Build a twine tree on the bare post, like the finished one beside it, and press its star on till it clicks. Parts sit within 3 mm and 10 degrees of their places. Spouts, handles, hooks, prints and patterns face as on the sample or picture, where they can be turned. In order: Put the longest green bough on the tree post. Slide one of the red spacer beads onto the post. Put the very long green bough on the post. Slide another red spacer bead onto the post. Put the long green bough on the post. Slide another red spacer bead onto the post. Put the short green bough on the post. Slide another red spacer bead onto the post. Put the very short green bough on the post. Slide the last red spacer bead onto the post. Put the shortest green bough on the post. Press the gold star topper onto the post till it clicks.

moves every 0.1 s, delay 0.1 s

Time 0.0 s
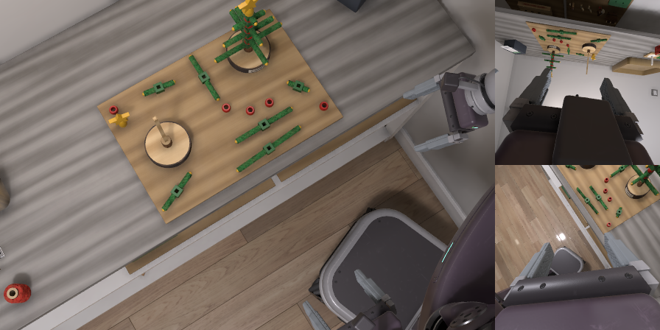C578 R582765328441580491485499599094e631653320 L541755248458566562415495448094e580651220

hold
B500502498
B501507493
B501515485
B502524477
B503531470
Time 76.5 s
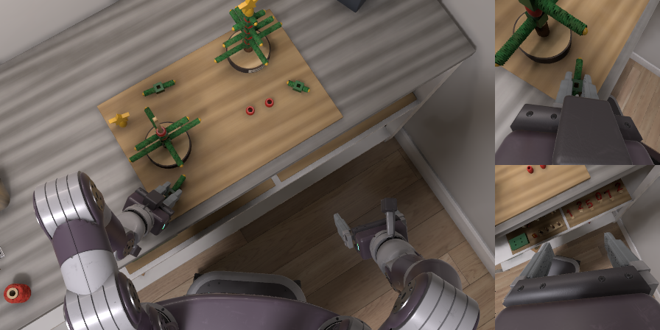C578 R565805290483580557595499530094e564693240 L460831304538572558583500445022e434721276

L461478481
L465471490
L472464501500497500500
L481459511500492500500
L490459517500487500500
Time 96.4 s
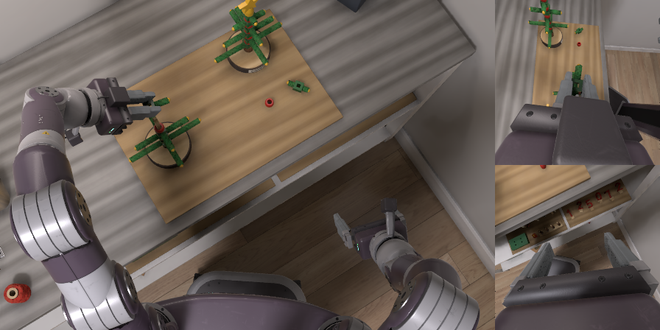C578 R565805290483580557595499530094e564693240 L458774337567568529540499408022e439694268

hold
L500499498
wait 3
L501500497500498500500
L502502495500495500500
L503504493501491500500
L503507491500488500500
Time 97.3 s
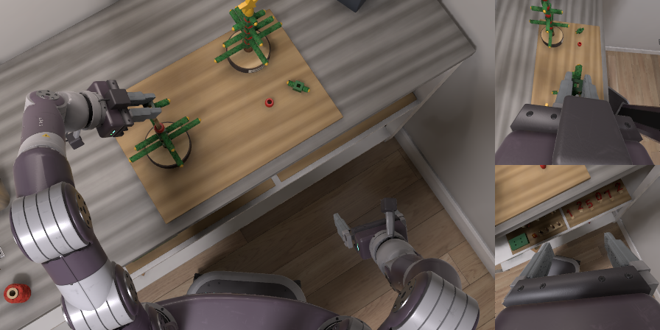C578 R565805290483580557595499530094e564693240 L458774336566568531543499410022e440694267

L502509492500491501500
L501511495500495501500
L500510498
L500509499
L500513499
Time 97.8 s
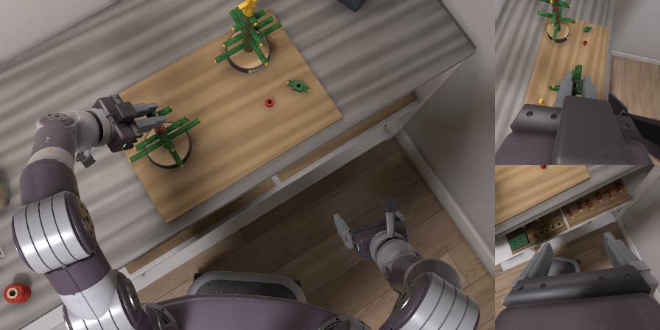C578 R565805290483580557595499530094e564693240 L459779334561568540555500416022e441692265

L500519499
L500525499
L500527499
L500522498
L500513498500500500500
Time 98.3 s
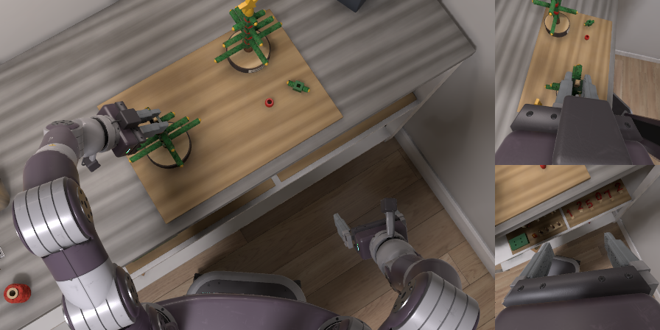C578 R565805290483580557595499530094e564693240 L459790334561568540555500416022e439697271

L500505498
hold
hold
hold
L500500499500500500517
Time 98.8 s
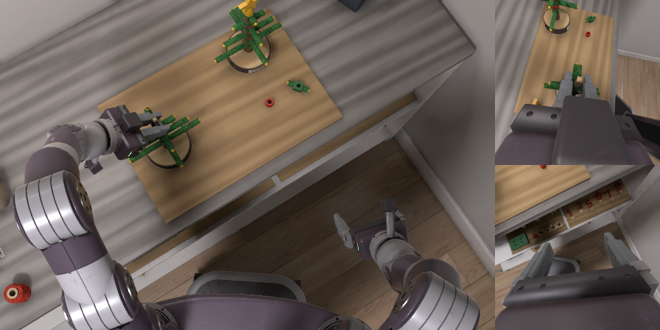C578 R565805290483580557595499530094e564693240 L459794334561568540555500416022e438699273

hold
hold
hold
L502496500
L504492502
L509487507500497500500
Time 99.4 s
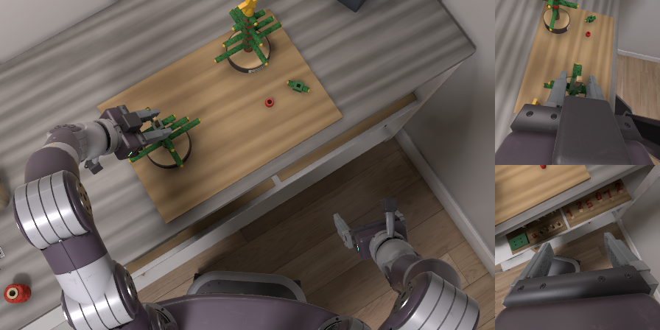C578 R565805290483580557595499530094e564693240 L459794334561568540555500416039e438699273

L517483513500494500500
L525482518500490500500
L530483521500485500500
L533486521500482500500
L535490521500482500500
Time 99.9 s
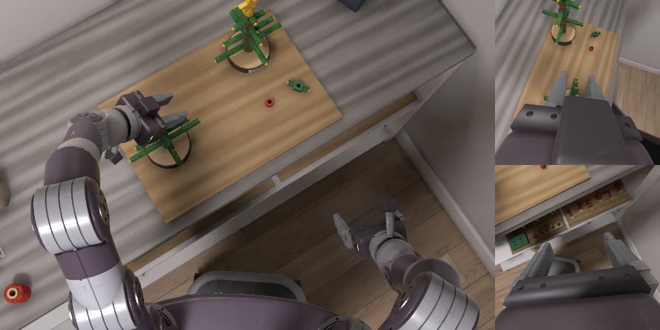C578 R565805290483580557595499530094e564693240 L469786342555568548566499425039e447695270

L536496520501482500500
L537501520501482501500
L538508518500484501503
L540517516500488500500
L540525513500493500500
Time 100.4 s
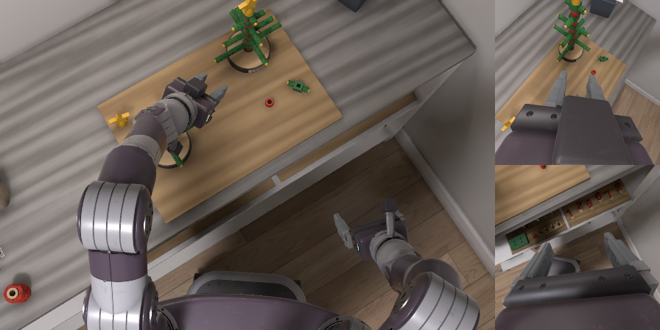C578 R565805290483580557595499530094e564692240 L488786354537569563586500450042e462695271

L538531510
L534536507
L529540504
L525543502
L522546500
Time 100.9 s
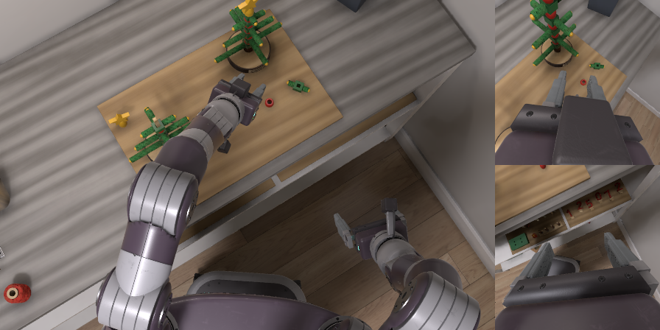C578 R565805290483580557595499530094e564692240 L508803360533569565589499455042e475710280

L518545499
L513542498
L508534499
L504524500
L500513500
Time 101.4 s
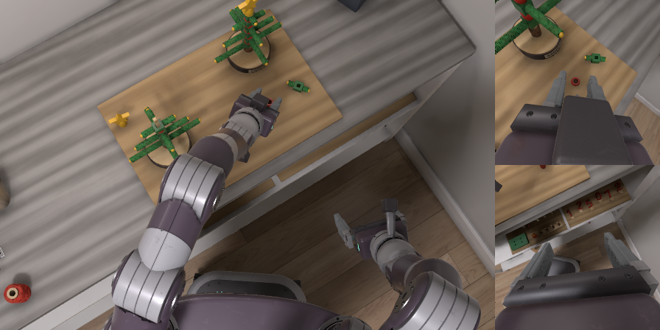C578 R565805290483580557595499530094e564692240 L517825360533569565589500455042e483728287

hold
L499500499
hold
hold
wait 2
L498499500
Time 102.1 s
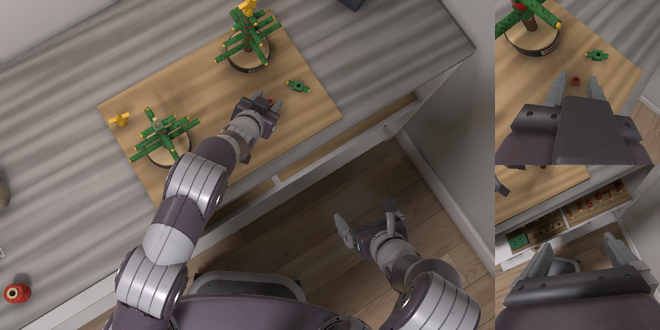C578 R565805290483580557595499530094e564693240 L517828360533569565589500455042e483731288

hold
hold
hold
L501502501
L502505503
L503509505501500500500
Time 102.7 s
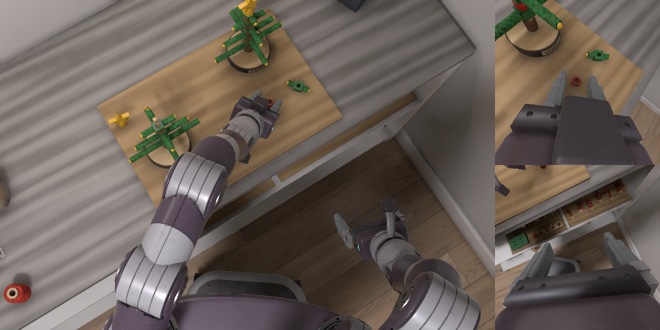C578 R565805290483580557595499530094e564692240 L517829361533569565589500455042e483732288

L503512505
L502511503
L500507501
hold
hold
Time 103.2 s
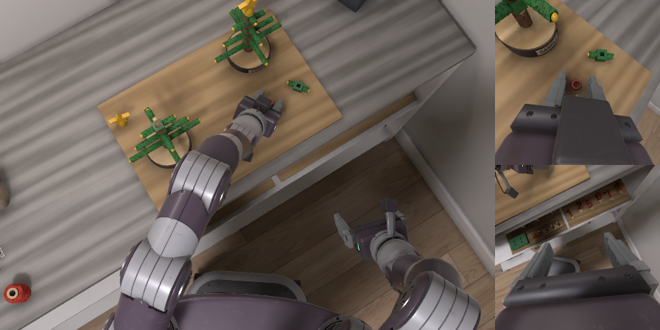C578 R565805290483580557595499530094e564692240 L518834363533568565589500455042e485737290

L500499499500500500488
hold
hold
hold
L499499499500500500471
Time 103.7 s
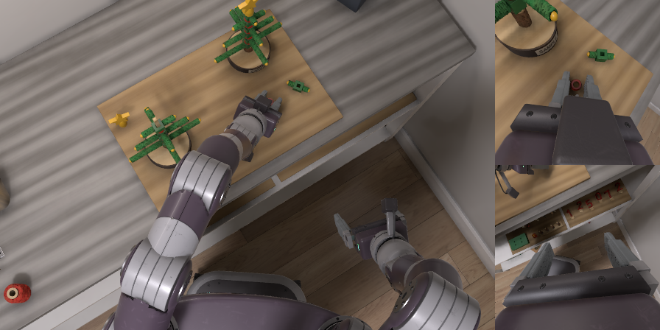C578 R565805290483580557595499530094e564692240 L519835363533568565589500455030e485737290

hold
hold
hold
L499498499
L496494498
L492488495
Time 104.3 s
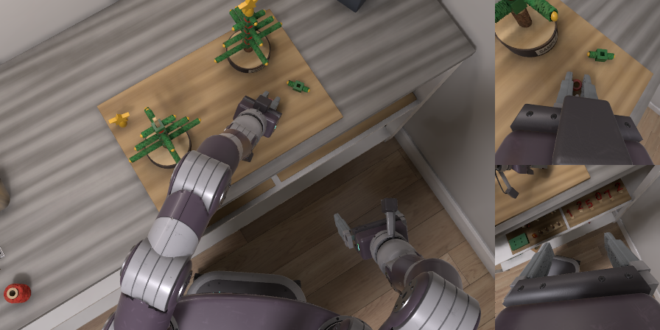C578 R565805290483580557595499530094e564692240 L518834363533568565589500455020e485737290

L485479490
L478471484
L472464482
L469462481500501500500
L469460481
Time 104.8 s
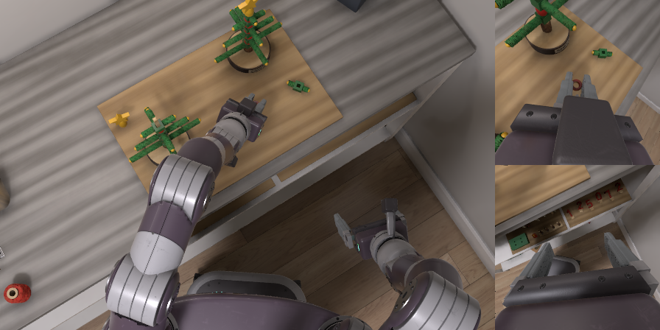C578 R565805290483580557595499530094e564693240 L508821356533568566589500455020e478724285

L469459482500501500500
L469458483
L469458484499501500500
L469458485499502500500
L468458486
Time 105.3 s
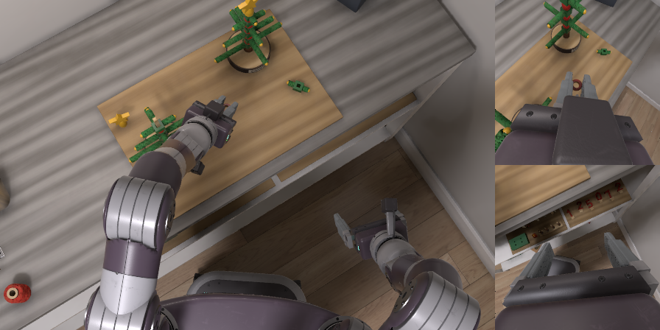C578 R565805290483580557595499530094e564693240 L492799347534568565588500453020e466704273

L466459487500501500500
L464461487500501500500
L461465487
L458470487
L458478487
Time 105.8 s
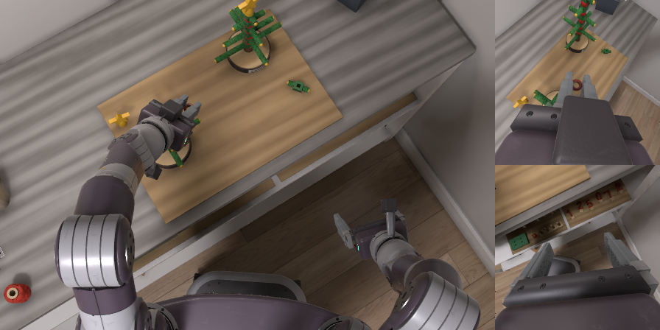C578 R565805290483580557595499530094e564693240 L473779340536568564587500451020e456689258

L462485488500500500500
L471491491
L482495495
L491498498
hold
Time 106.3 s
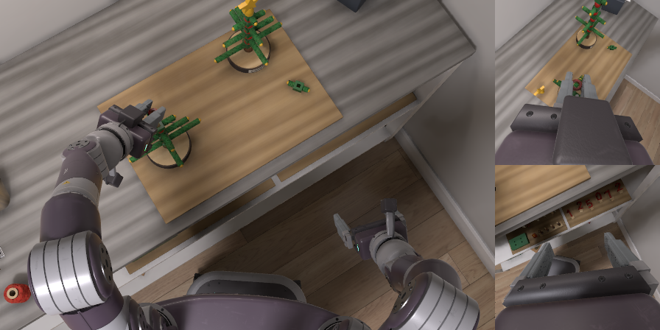C578 R565805290483580557595499530094e564693240 L458774335536568564587500451020e450685251

hold
hold
L501505499
L501511499
L500513499
L500512499
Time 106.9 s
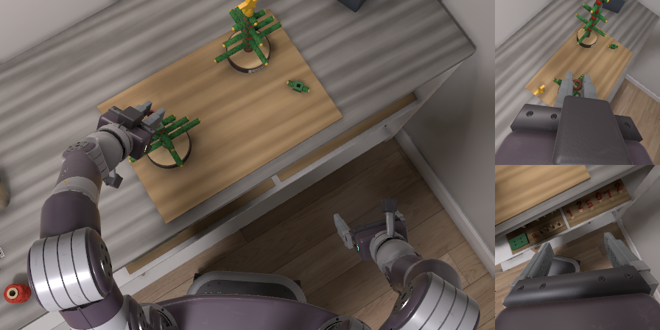C578 R565805290483580557595499530094e564693240 L458776335536568564587500451020e449686253

L500511499
L500512499
L500518499
L500524499
L500521499
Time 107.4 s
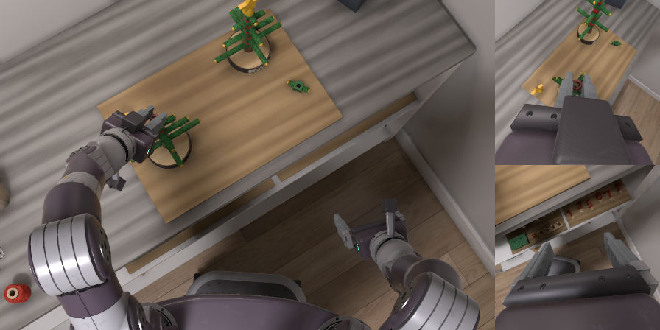C578 R565805290483580557595499530094e564693240 L458784335536568564587500451020e448689258

L500514499
L500506498
hold
hold
L500500499
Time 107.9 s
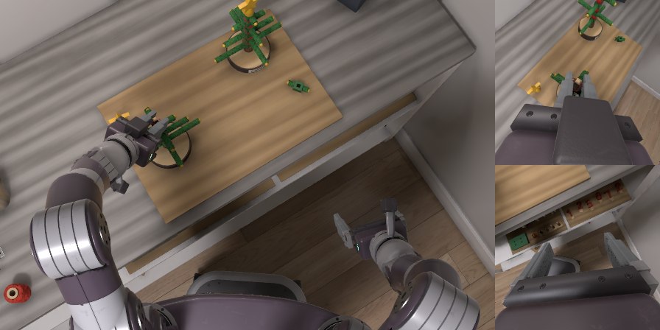C578 R565805290483580557595499530094e564693240 L458790335536568564587500451020e447693262

L500500499500500500518
hold
hold
hold
L501498500
L503496503
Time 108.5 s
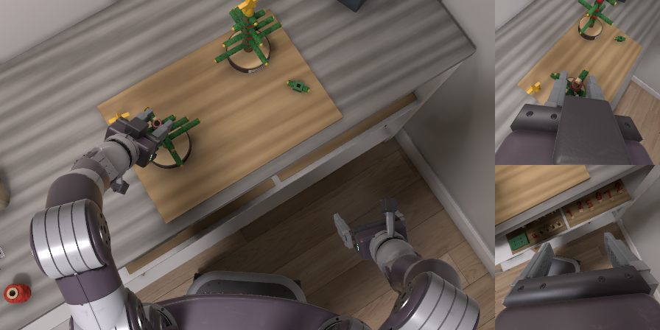C578 R565805290483580557595499530094e564693240 L458791335536568564587500451038e447693262

L506494507
L515493516
L525492525
L535494529
L541497530500499500507
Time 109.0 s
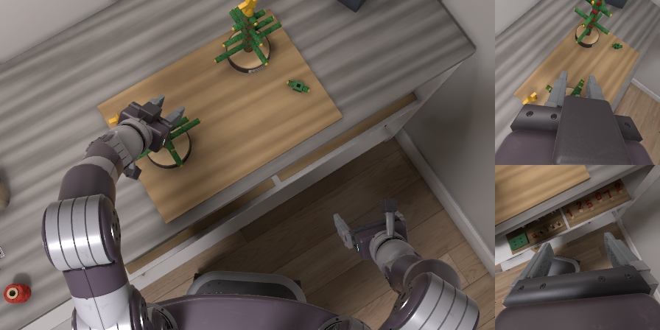C578 R565805290483580557595499530094e564693240 L466788343536568564587500451038e450693265

L545501527500498500500
L548504524501497500510
L549507519501497500500
L549511516501497499510
L549515513501496499500
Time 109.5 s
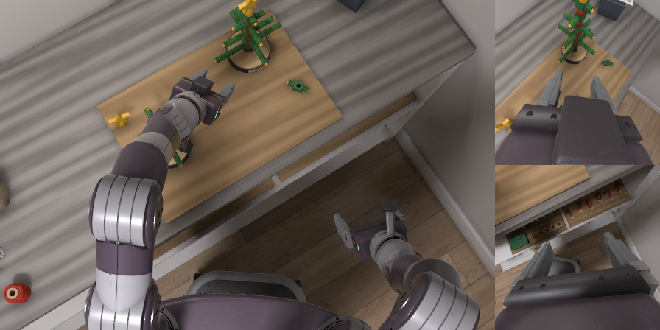C578 R565805290483580557595499530094e564693240 L490790357533568566589500455065e463699273

L549518511501496500511
L548521508501496500500
L546526506500496499506
L544530505500496499500
L541533505501497500500
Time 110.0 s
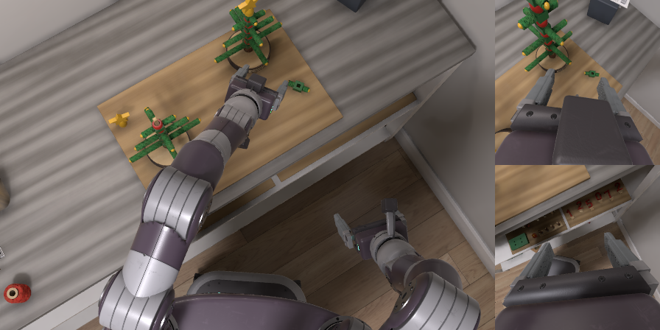C578 R565805290483580557595499530094e564692240 L516802363528568568593499462082e478713278

L537537507
L533540509
L525540510
L517536511
L509526509
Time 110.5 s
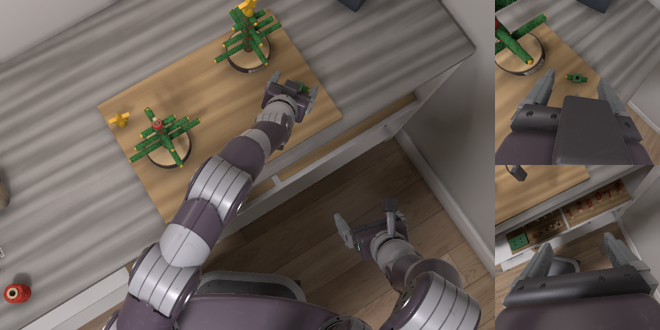C578 R565805290483580557595499530094e564692240 L533822369527567569593500464082e493731286

L504516506
L501507503
hold
hold
hold
L499501502500499500500
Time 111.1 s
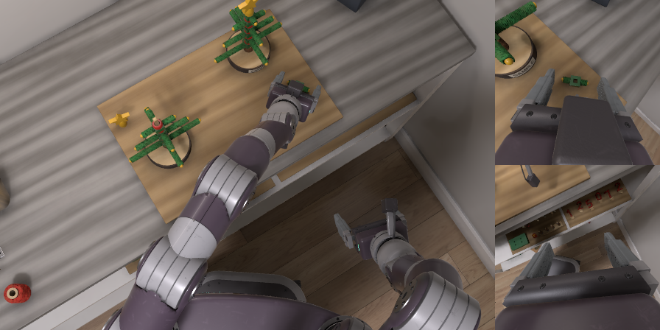C578 R565805290483580557595499530094e564692240 L535829371527567569593500464082e495741289

L499504504
L500509504
L501511505
L500511503
L500506501
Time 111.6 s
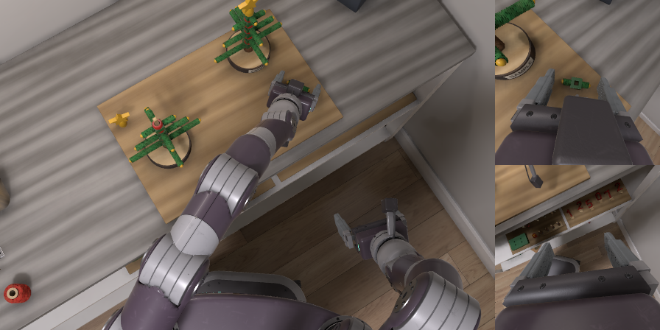C578 R565805290483580557595499530094e564692240 L535832373526567569594500465082e495745291

L499502500
hold
L499499499
L499499499500500499488
hold
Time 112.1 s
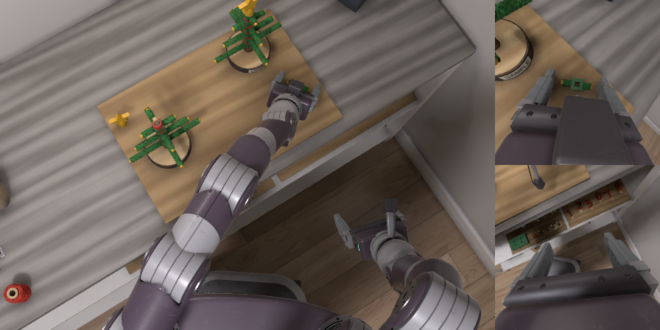C578 R565805290483580557595499530094e564692240 L536834374526567569594500465082e496747291

hold
hold
L499499499501500500460
L500499499501500500460
L500499499500500500490
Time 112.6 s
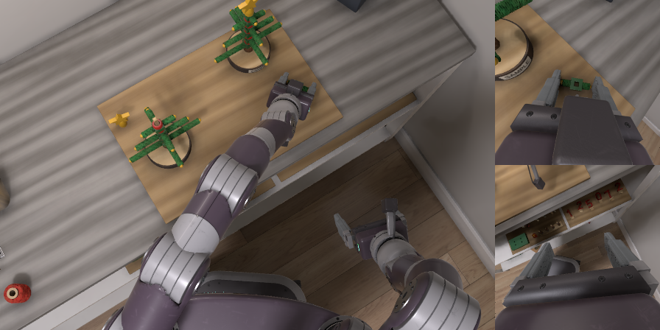C578 R565805290483580557595499530094e564692240 L535834374527567570594499465061e495747291

L499499499500500500490
L498498499500500500490
L495494497
L490489494
L481480489500501500500
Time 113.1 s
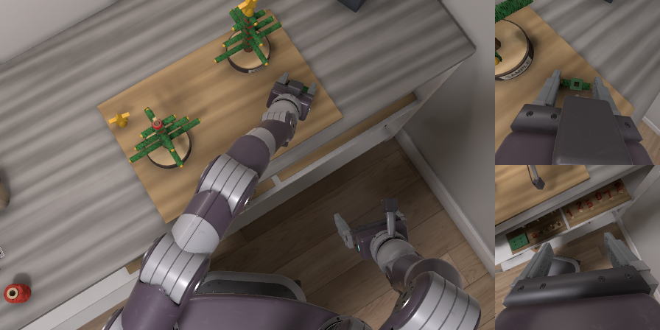C578 R565805290483580557595499530094e564692240 L535833374526567570594500465061e495746291

L473473483500502500500
L466468480500504500500e476461488
L462466479499506500500e472458488
L461466479499508500500
L461467479499509500500
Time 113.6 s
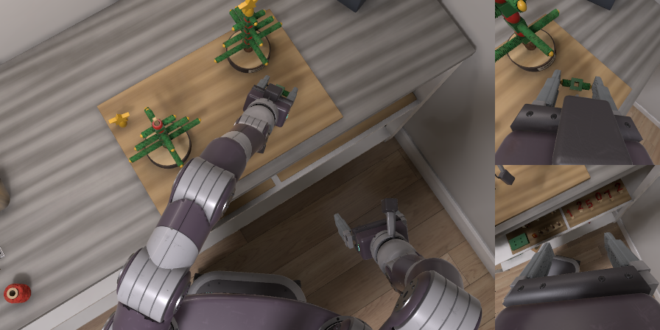C578 R565805290483580557595499530094e564692240 L521820365531566568591500459061e485728285

L461466479499509500500
L461465479500509500500
L460465480500509500500
L460465481500509500500
L460465482499510500500
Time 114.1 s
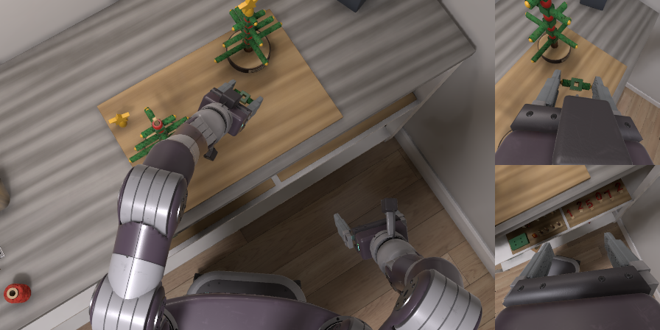C578 R565805290483580557595499530094e564692240 L501802354541566563584500445061e468708278

L460465483499510500500
L459465485500509500500
L458467485500509500500
L457469484500509500500
L456471483499508500500
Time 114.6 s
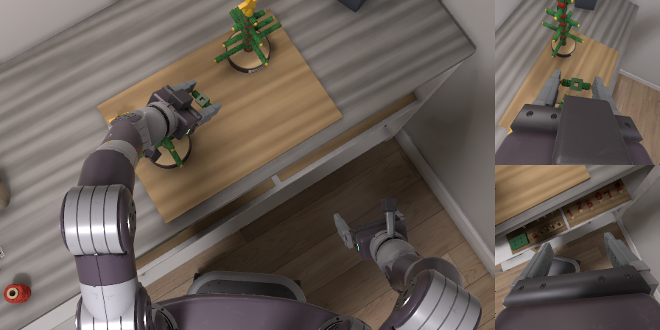C578 R565805290483580557595499530094e564692240 L480784345551566555573500432061e453694268

L458477482499505500500
L463484480500503500500
L474490483
L484494489
L492497495
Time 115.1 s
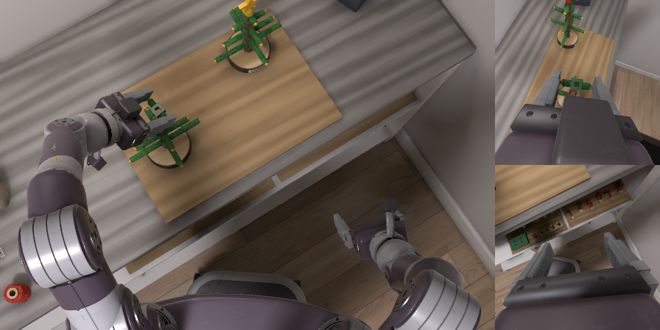C578 R565805290483580557595499530094e564692240 L460774336556566550567500426061e445689259

hold
L500499499
hold
hold
hold
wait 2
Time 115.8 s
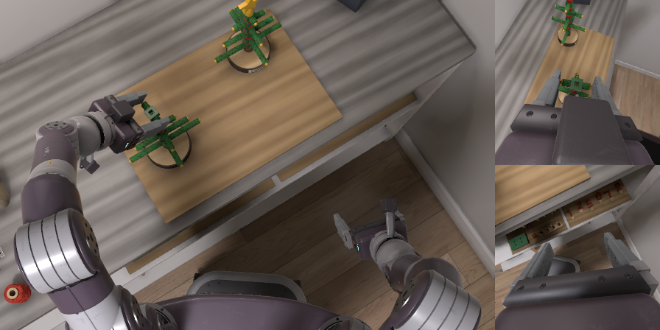C578 R565805290483580557595499530094e564692240 L458773335556567550567500426061e444688258

hold
L501501499500503500500
L501503498500506500500
L501506498500509500500
L501508498500511500500
L501510498500509500500
L501511499
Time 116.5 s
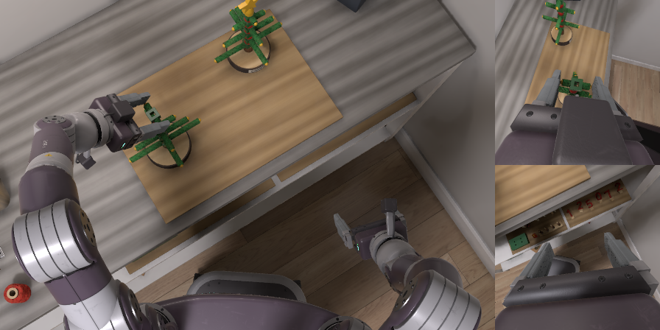C578 R565805290483580557595499530094e564692240 L459776334561567542557500418061e442691262

L501509499
L500508499
L500512499
L500517499
L500515499
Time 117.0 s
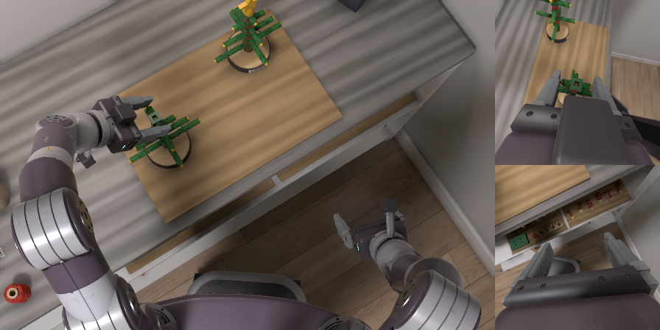C578 R565805290483580557595499530094e564692240 L459782334563567540554500416061e440694266

L500510499
L501505499
hold
hold
hold
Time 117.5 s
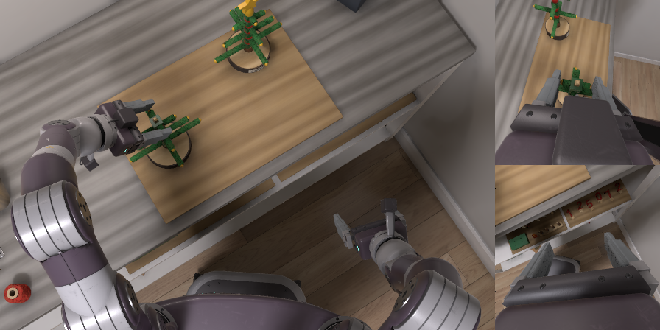C578 R565805290483580557595499530094e564692240 L459787334563567541554500416061e439696269

L501501499500501500516
hold
hold
hold
L499498498
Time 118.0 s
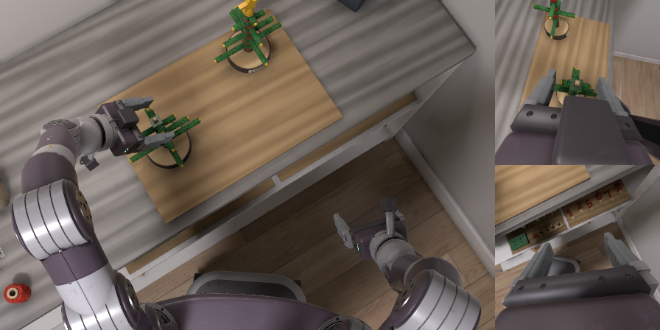C578 R565805290483580557595499530094e564692240 L459787334563567540554500416077e439697269

L495498496
L489499493
L478504489499501500500
L467511487499503501490
L460519490500505501500
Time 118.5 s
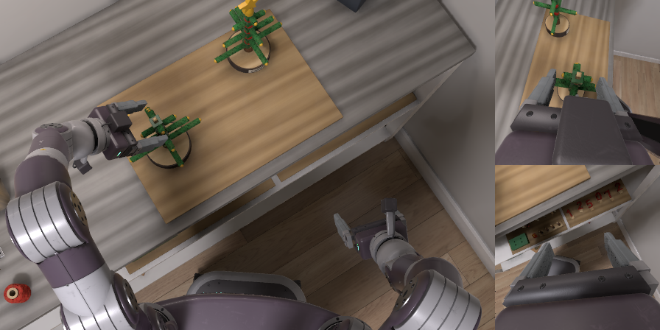C578 R565805290483580557595499530094e564692240 L454788332563567539553499415077e436697268

L458526496500506501476
L460532503499506502500
L464535510499506502489
L469537517499506502500
L473537521500504502500
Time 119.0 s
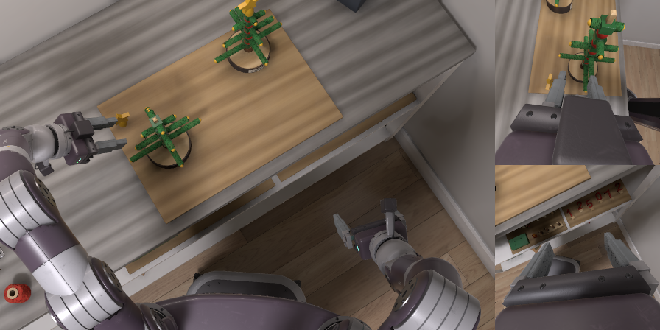C578 R565805290483580557595499530094e564692240 L433802331566568532544499410042e421711275

L477535524
L482530524501500501500
L487521518
L492512511
L497505505
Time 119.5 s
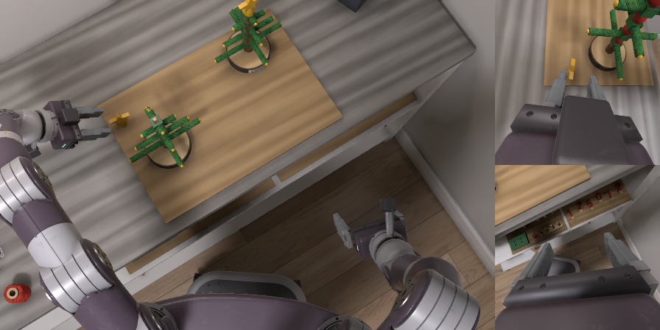C578 R565805290483580557595499530094e564692240 L422819342566569528540499408042e413732285

hold
L501499500
hold
hold
hold
L504501501
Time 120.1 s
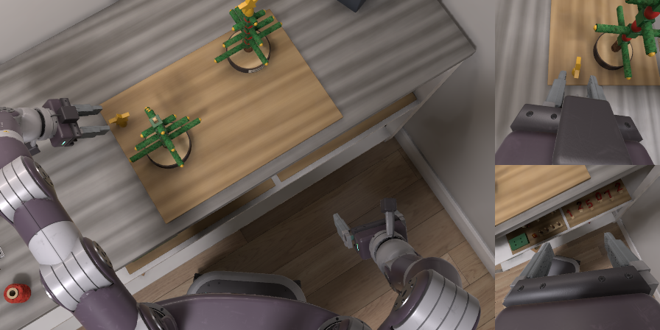C578 R565805290483580557595499530094e564692240 L421820343566570529540500409042e412734285

L508504503500499500500
L513509506
L517511507500499500500
L518512507500499500500
L516510505
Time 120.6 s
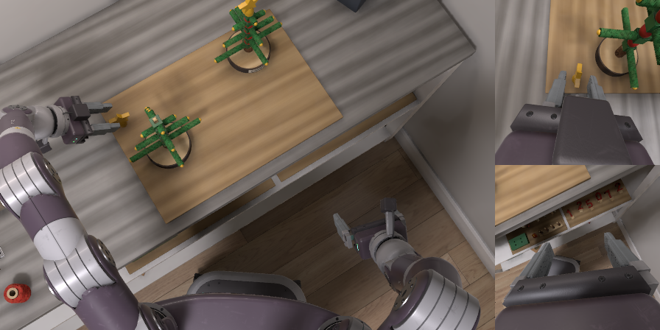C578 R565805290483580557595499530094e564692240 L426825347565570530542500409042e415736288

L512507504
L507504502
L504502500
hold
hold
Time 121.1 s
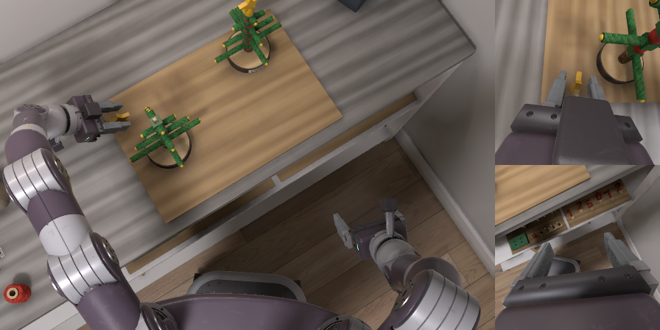C578 R565805290483580557595499530094e564692240 L431828348565569530542499409042e417738290

L500498500500500500476
hold
L501499499
hold
hold
